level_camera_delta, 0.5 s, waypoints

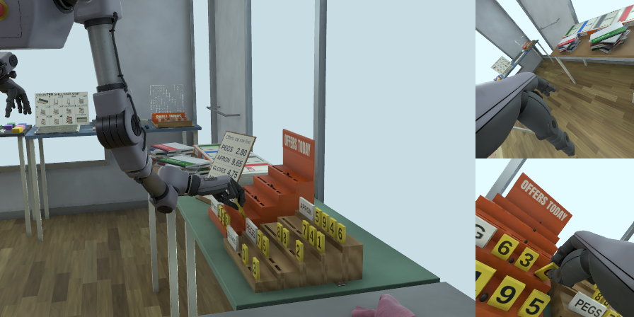R -9 444 1564, 61 79 12, 78 -62 12, 0, tips 14 39 124, 21 55 126, 5 55 125, -12 43 56, -28 40 51. L -837 201 2017, 0 100 0, -24 0 -97, 96, tips 15 12 123, 26 -105 124, 5 -106 125, -16 -106 122, -40 -102 103. Base. Camera 547, 0 19 98, 100 2 0

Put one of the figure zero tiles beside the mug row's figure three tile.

R512503504483496531499t509542475i498477488m500481488r500500500l500500500 L500500500 B500500500
